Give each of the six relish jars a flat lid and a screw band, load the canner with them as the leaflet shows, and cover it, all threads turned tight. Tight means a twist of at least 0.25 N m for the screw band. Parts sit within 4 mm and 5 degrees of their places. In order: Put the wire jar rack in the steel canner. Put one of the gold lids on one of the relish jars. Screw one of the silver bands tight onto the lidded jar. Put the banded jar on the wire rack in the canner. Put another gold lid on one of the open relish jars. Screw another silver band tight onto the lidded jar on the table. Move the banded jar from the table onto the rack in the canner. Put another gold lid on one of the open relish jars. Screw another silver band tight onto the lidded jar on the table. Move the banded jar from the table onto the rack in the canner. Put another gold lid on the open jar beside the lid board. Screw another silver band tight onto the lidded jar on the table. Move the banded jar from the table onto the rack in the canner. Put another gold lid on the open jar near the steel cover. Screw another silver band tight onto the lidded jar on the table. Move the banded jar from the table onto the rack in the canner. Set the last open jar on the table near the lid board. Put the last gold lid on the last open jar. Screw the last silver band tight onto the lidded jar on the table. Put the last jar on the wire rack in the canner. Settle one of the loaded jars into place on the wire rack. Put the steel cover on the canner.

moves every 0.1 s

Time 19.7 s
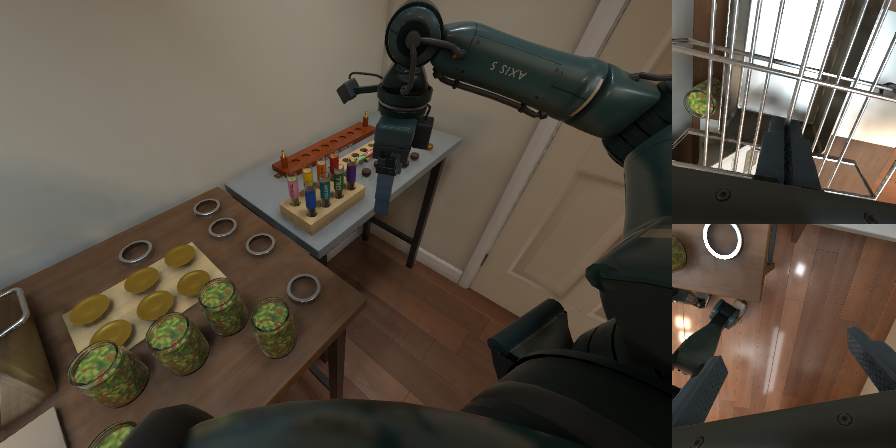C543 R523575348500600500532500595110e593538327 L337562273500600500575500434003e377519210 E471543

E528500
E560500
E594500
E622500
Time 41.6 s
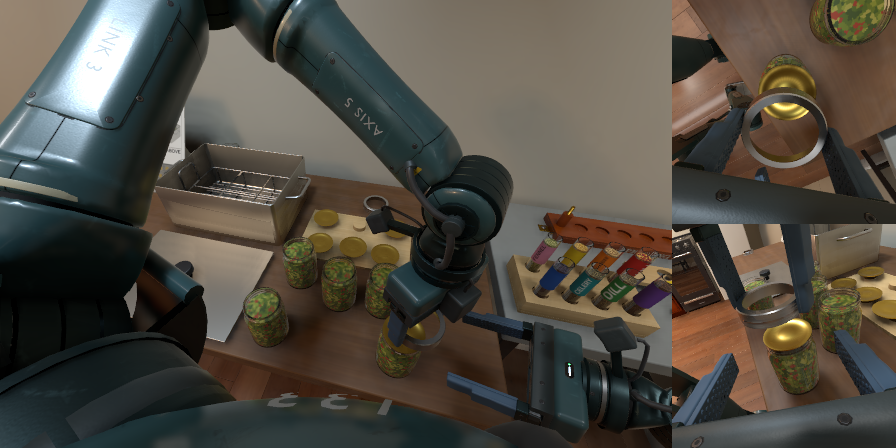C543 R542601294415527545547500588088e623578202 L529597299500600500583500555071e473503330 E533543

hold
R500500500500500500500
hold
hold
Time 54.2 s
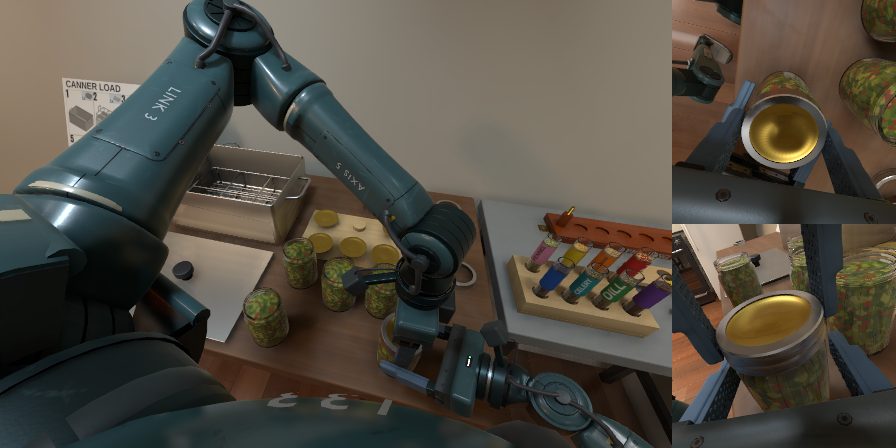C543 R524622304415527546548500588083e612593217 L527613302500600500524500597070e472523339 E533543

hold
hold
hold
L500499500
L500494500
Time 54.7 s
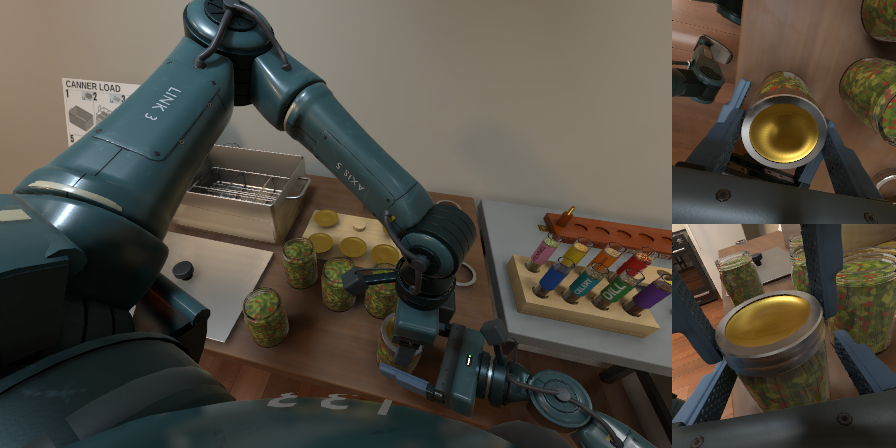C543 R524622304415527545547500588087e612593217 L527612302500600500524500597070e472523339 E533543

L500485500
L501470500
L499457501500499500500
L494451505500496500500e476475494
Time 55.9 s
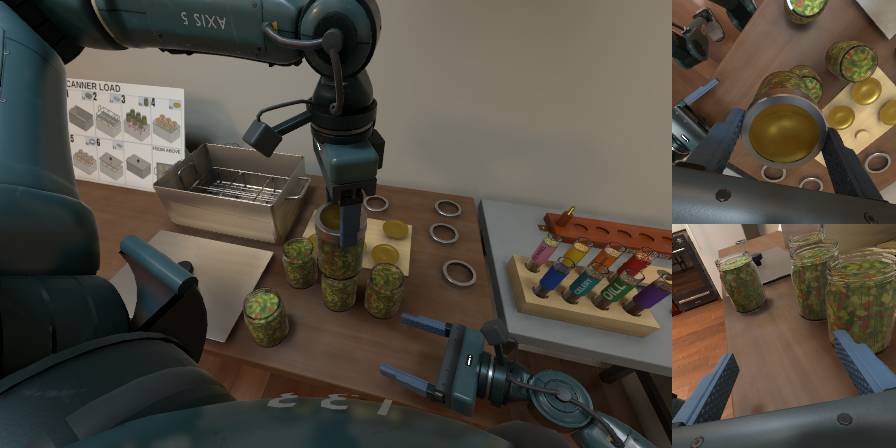C543 R524621304415527545547500588087e612593217 L500569324501600500471500596070e428512330 E533543

L457488535500476501500e456519486
L457493536500475500500e461523486
L456497536500475500500e464526485
L456499536500474500500e469526485
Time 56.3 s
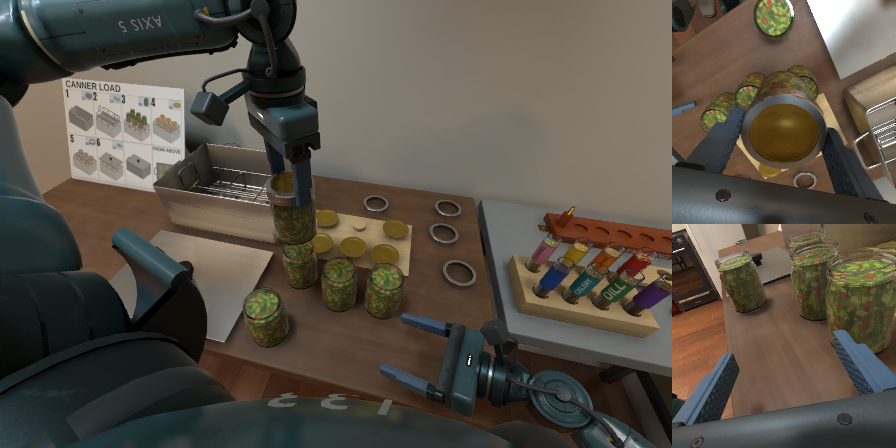C543 R524621304415527545547500588087e612592217 L481567338501600499440501580070e410521324 E533543

L456499536500474501500e474524486
L456499536501475501500
L456499536501475501500
L455499536500475500500
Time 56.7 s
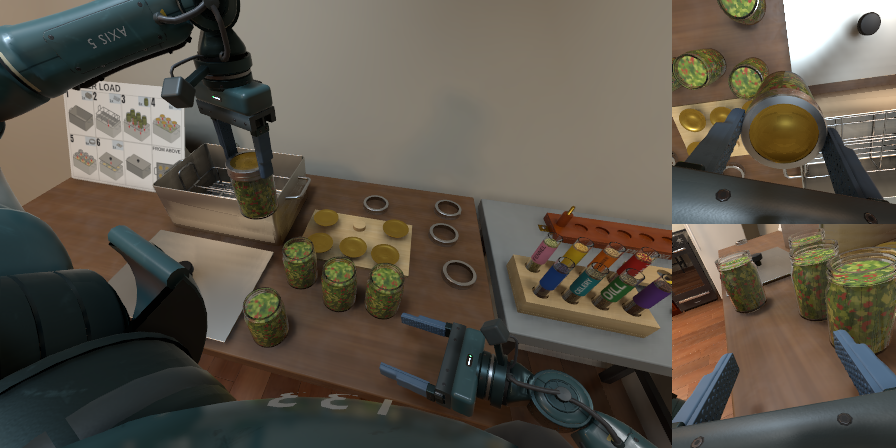C543 R524621304415527545547500588087e612592217 L463567353500600500415500552070e401531318 E533543

L455499536500475500500
L456500536501475501500
L456500536501474501500
L455501536500474501500
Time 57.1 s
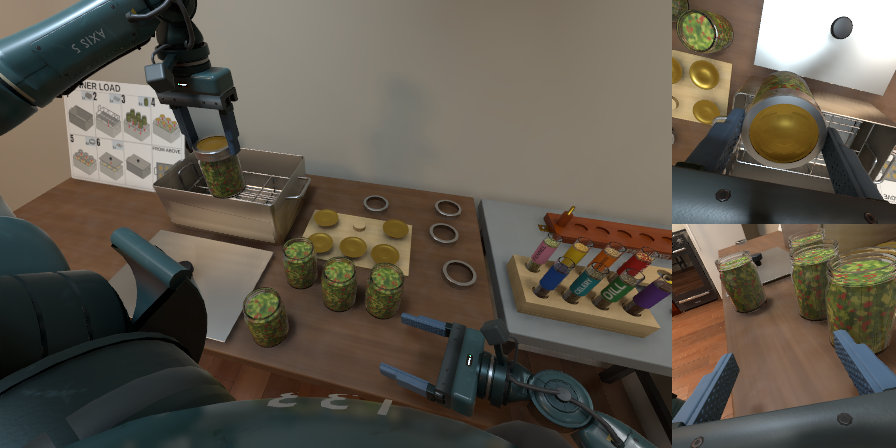C543 R524621304415527545547500588087e612592217 L444567368500600500402501518070e397537315 E533543

L455502536500475500500
L456503536501475501500
L456505536501475501500
L456507536501475501500e507489506
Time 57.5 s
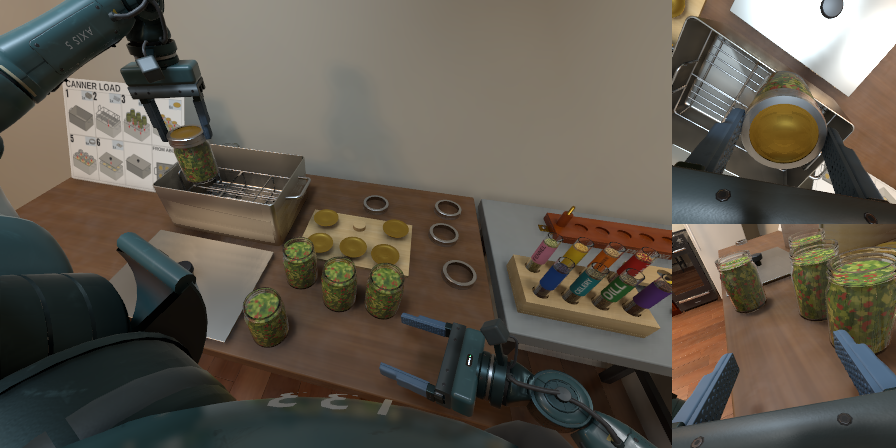C543 R524621304415527545547500588087e612593217 L425570382501600499402501482070e398537316 E533543

L457509535501475501500
L459508533501477501500
L464509529500480501500
L475506521501486501500
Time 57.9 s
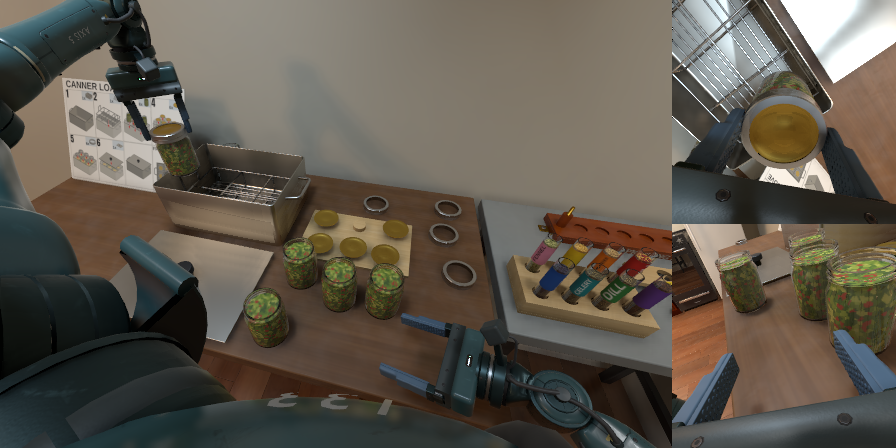C543 R524622304415527545547500588087e612593217 L409574395501600499412501452070e403532321 E533543

L484503513501491502500
L492500507
L498499503500498501500
hold
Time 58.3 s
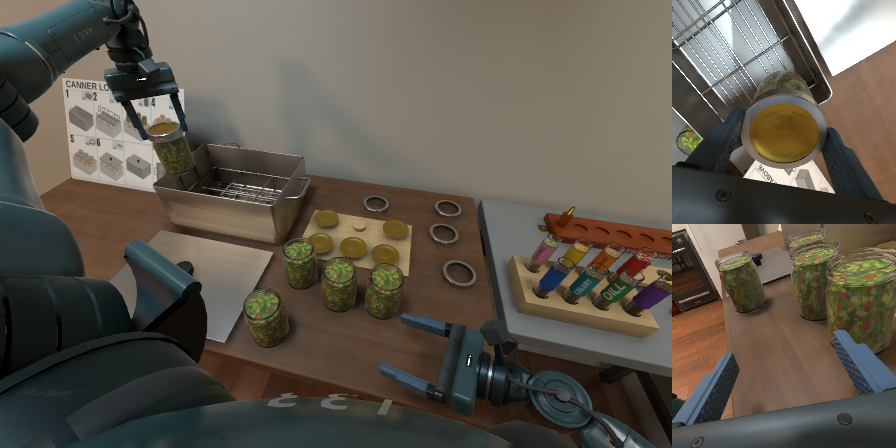C543 R524622304415527545547500588087e612593217 L406575397500600500415500447070e406531323 E533543

hold
L501503498
L504510496
L505520494
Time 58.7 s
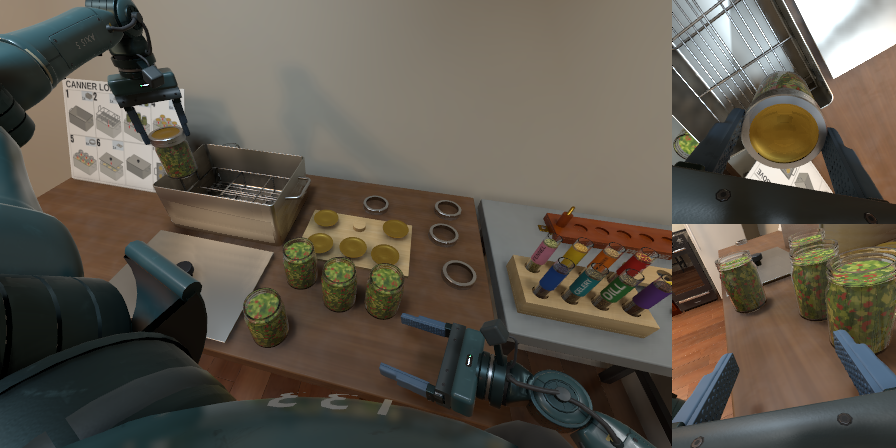C543 R524622304415527545547500588087e612593217 L407578396500600500415500447070e405532322 E533543

L506529494
L504536496
L502539498
L500540499
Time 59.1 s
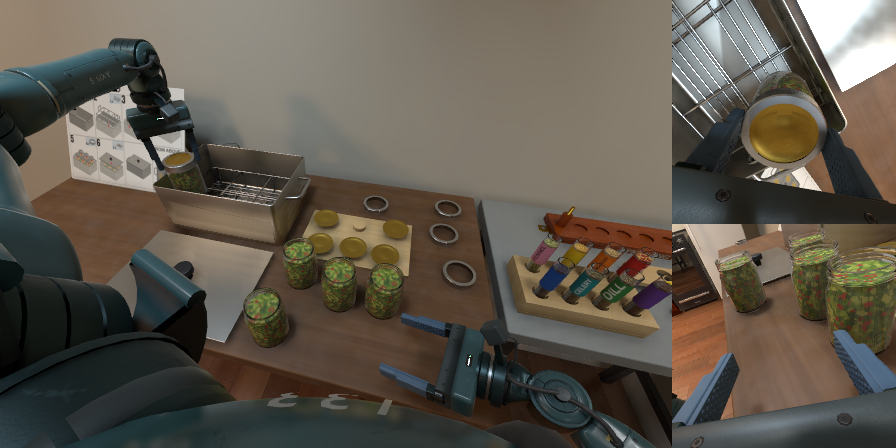C543 R524622304415527545547500588087e612593217 L408595395500600500415500447070e402537320 E533543

L500538500
L500531500
L500523500
L500513500
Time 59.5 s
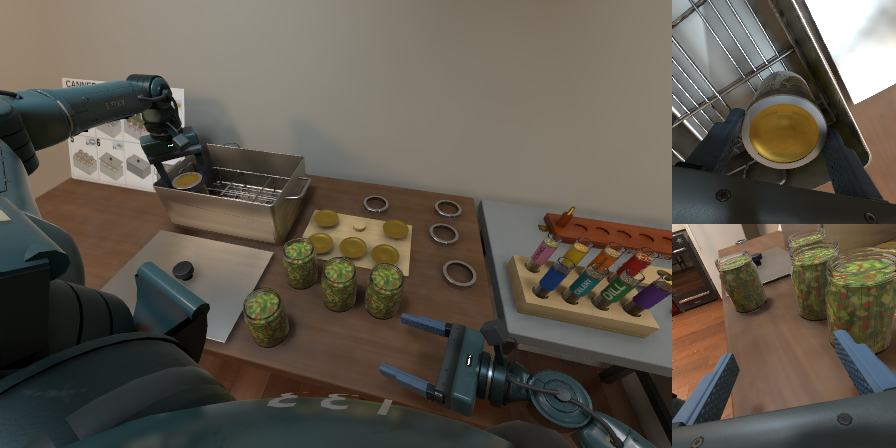C543 R524622304415527545547500588087e612593217 L408608395500600500415500447070e403540321 E533543

L500506500
hold
hold
hold
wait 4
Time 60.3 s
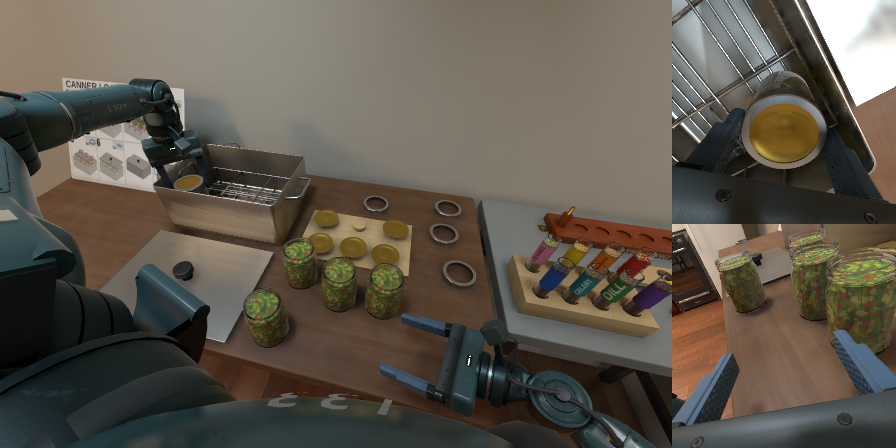C543 R524622304415527545547500588087e612593217 L408609395500600500415500447070e403540322 E533543

L500499499500500500510
hold
hold
hold
R503497498 L500497500
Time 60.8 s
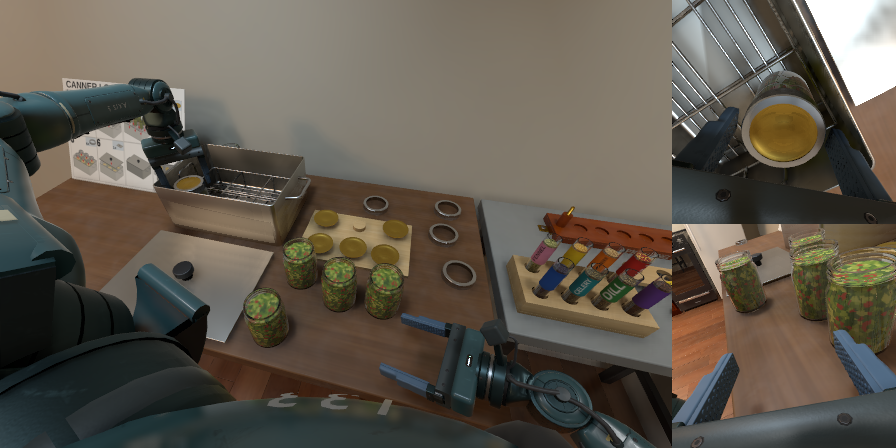C543 R524622304415527545547500588087e612593217 L408609395500600500415500447080e403540322 E533543

R508493495 L500490500
R517484491 L505478498500499500500
R527474485501500500500e519479479 L512467496500497500500
R533465486501501500500 L527465491500494500500
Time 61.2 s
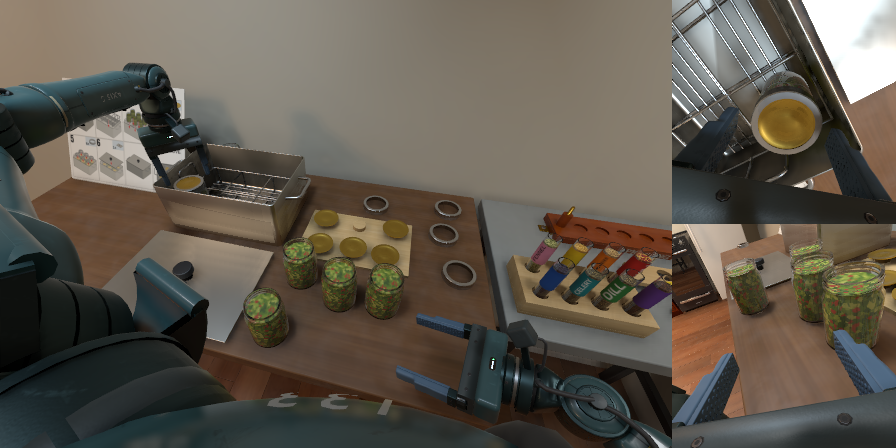C543 R532615301415527546547500588087e617587212 L411600394500600500416500445080e402539320 E533543

R533459492500504500500 L544473485500490500500
R522465510499509499500 L554482482500486500500
R504483535499516499500 L558488480500485499500
R493495543500517501500 L559492480500485499500
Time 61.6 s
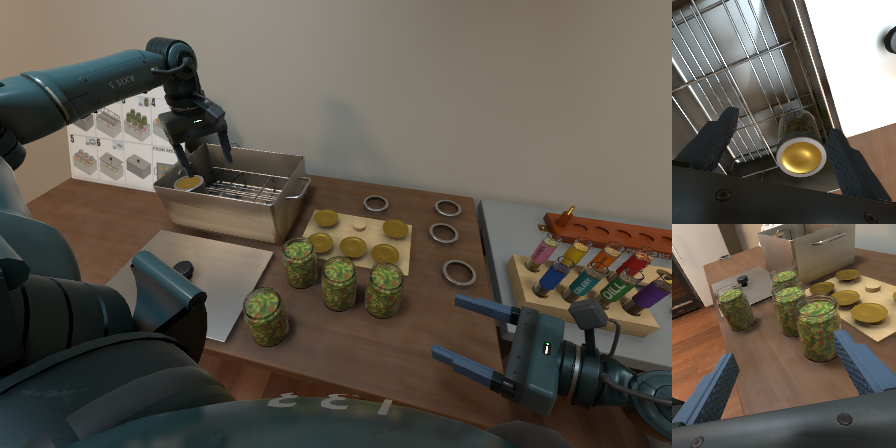C543 R540602306423528557559500580087e624576212 L432590388500600501428500431080e401538319 E533543

R493498533501512501500 L559497480499485499500
R497500518501507501500 L561498480499486499500
L561500479499486500500e519487515
L560501480500485500500e522486516
